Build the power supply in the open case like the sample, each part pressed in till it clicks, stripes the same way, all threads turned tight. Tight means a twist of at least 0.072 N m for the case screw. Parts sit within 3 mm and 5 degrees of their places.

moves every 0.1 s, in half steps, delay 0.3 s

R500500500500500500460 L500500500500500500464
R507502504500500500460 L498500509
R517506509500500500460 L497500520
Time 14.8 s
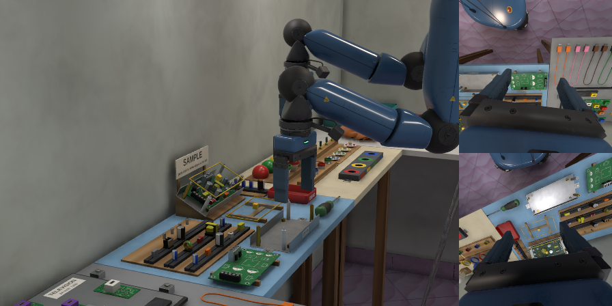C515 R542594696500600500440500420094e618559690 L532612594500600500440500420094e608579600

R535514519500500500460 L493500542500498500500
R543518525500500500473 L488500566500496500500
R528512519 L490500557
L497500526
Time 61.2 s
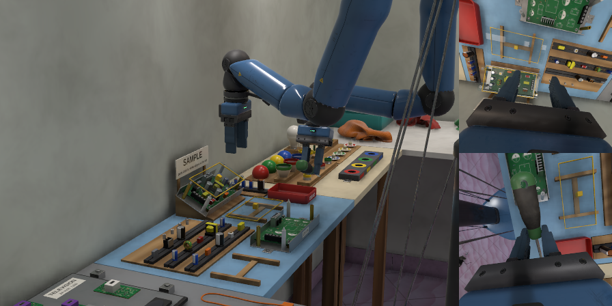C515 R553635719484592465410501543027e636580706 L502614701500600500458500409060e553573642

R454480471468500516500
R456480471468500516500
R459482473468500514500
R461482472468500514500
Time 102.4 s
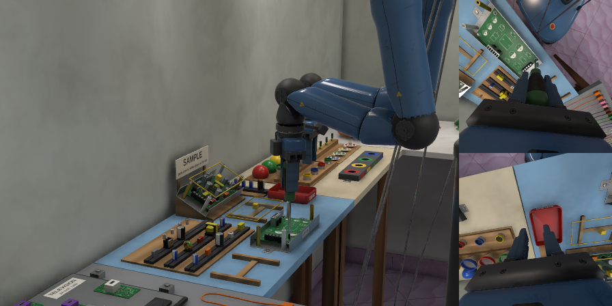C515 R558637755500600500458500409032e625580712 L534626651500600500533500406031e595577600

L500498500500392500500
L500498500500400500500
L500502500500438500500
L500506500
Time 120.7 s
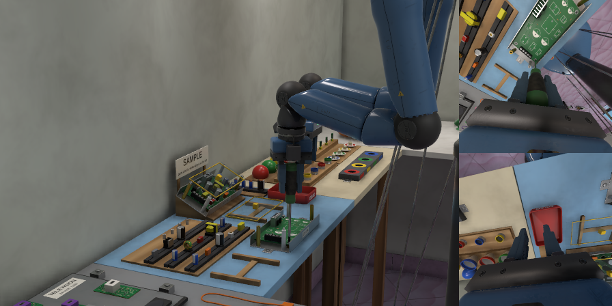C515 R558637755500600500458500409032e625580712 L535628650500600500600500507031e595577599

L496502501500610498500
L496502501500610498500
L498502498502608500500
L502502498502608502500
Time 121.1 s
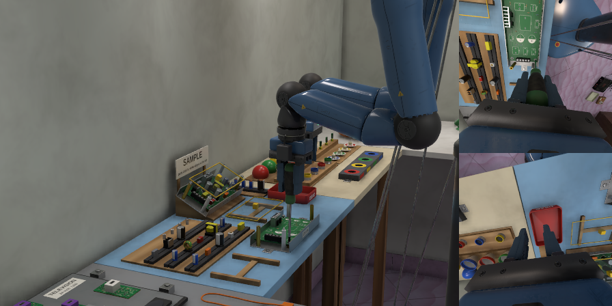C515 R558637755500600500458500409032e625580712 L535628650500600500579500439031e595577599

L502502502500610502500
L500502502500610500500
L500502500500608500500
L500502502500608500500
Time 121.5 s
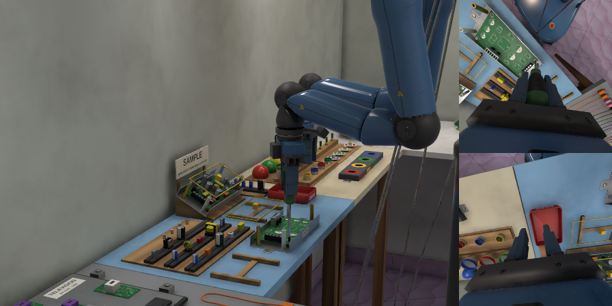C515 R558637755500600500458500409032e625580712 L534628650500600501508501400031e595577599

L500502502500608500500
L500502502500610500500
L500502500502610500500
L500502500502608500500
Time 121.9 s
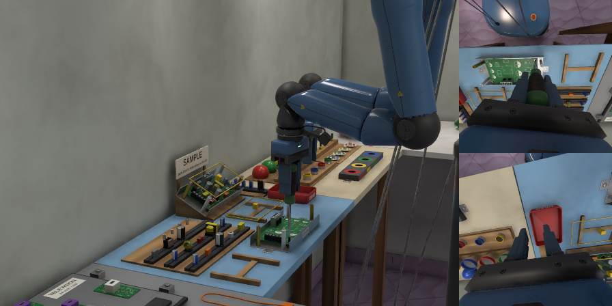C515 R558637755500600500458500409032e625580712 L534628651500600500432500427030e595577599

L500502502500608500500
L500502502500608500500
L500502500502608500500
L504502497502610502500
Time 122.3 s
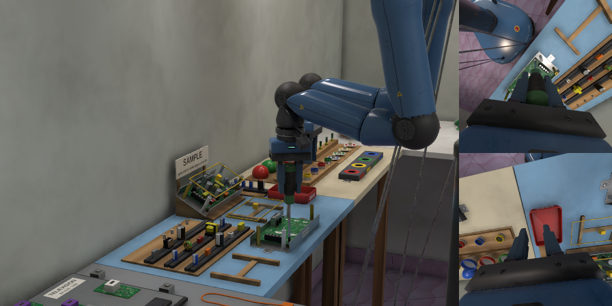C515 R558637755500600500458500409032e625580712 L534628651501600500400501501030e595577600

L504502497502610502500
L502502500500608500500
L502502500500608500500
L502502500500602500500
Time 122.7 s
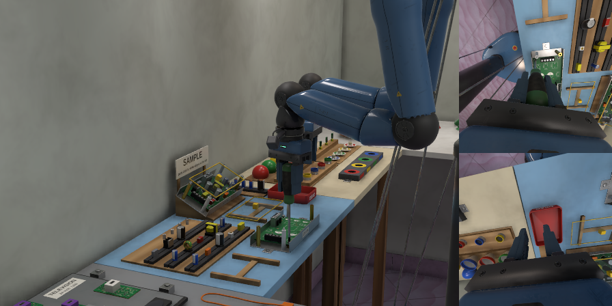C515 R558637755500600500458500409032e625580712 L534628651500600500433500574030e595577599

L502502500500562500500
L500502500500522500500
hold
hold
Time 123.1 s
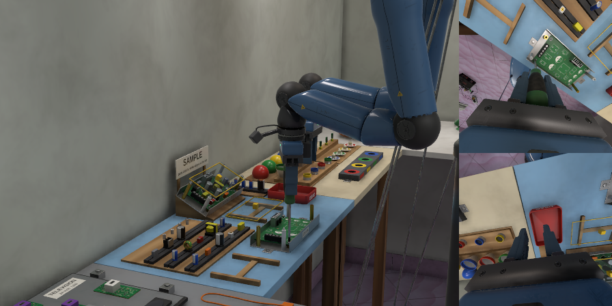C515 R558637755500600500458500409032e625580712 L535628651500600500508500600030e595577599

L500498500
L500494500500490500500
L500494500500452500500
L500496502500414500500
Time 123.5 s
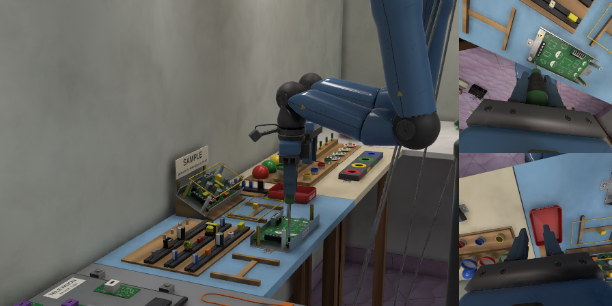C515 R558637755500600500458500409032e625580712 L535628651500600500518500598030e595577599

L500498502500396500500
L500500500500392500500
L500500500500392500500
L500498500500394500500
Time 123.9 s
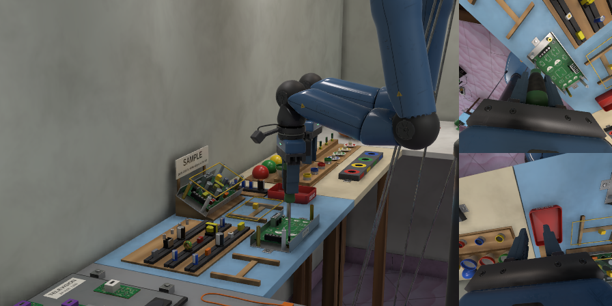C515 R558637755500600500458500409032e625580712 L535628651500600500473500596030e595577599

L498498500500392500500
L498500498500392500500
L500500498500392500500
L500500500500392500500
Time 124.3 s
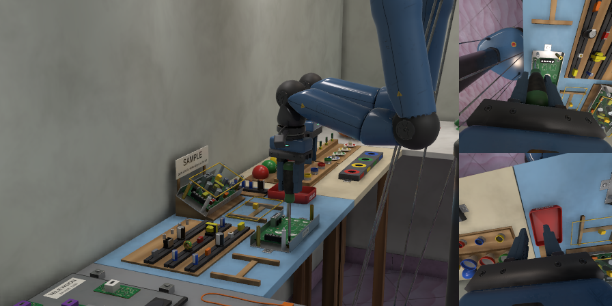C515 R558637755500600500458500409032e625580712 L535628651500600500411500545030e595577599

L500498500500392500500
L498498498500392498500
L498500498500392498500
L500500498500394500500
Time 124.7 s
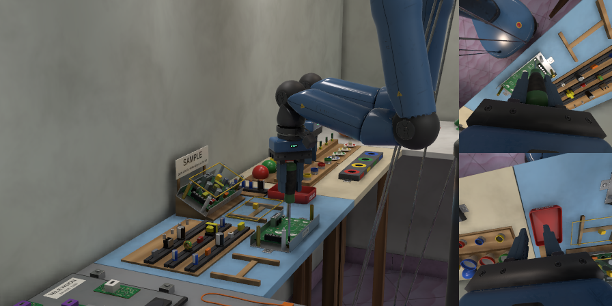C515 R558637755500600500458500409032e625580712 L534628651500600500407500464030e595577599

L500498498500394500500
L502498498500392500500
L502500500500392500500
L502500500500392500500
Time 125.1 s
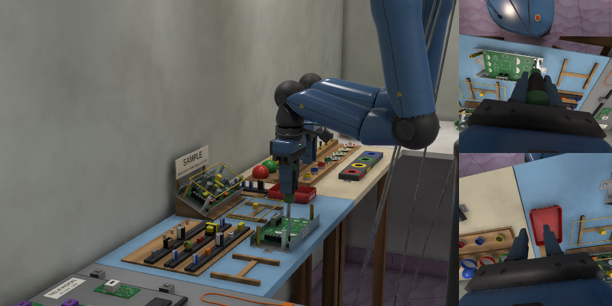C515 R558637755500600500458500409032e625580712 L534628651500600500463500407030e595577600

L502498500500392500500
L502498498500392500500
L502500500500394500500
L502500500500392500500
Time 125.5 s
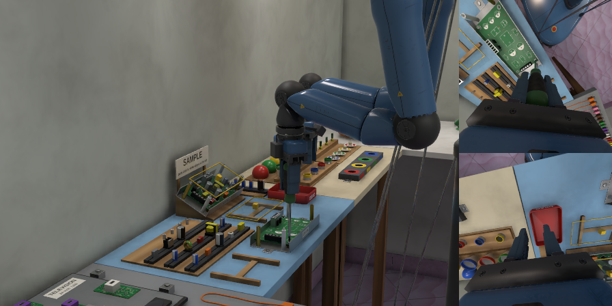C515 R558637755500600500458500409032e625580712 L534628650500600500544500410030e595577599

L502498500500392500500
L500498500500400500500
L500504500500438500500
L500508500500484500500
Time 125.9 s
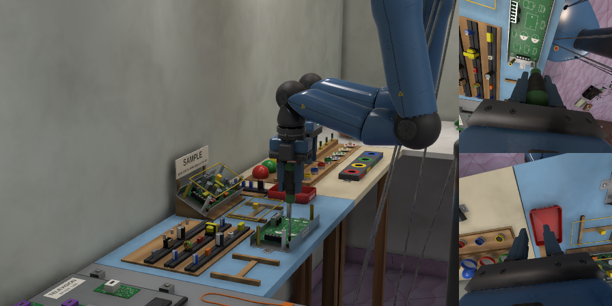C515 R558637755500600500458500409032e625580712 L535628650500600500596500472030e596577599

L500506500500530500500
L500504500500560500500
L500504500500572500500
L500502500500574500500
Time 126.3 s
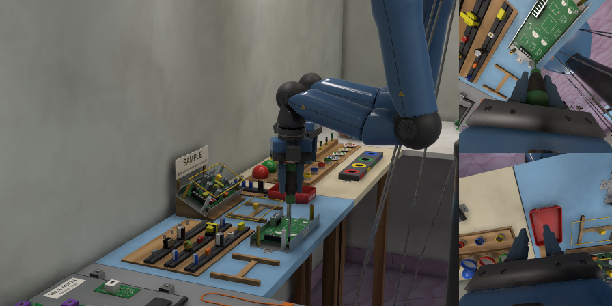C515 R558637755500600500458500409032e625580712 L535628650500600501600500504030e596576599

L500502500500576500500
L500502500500572500500
L500502500500544500500
hold
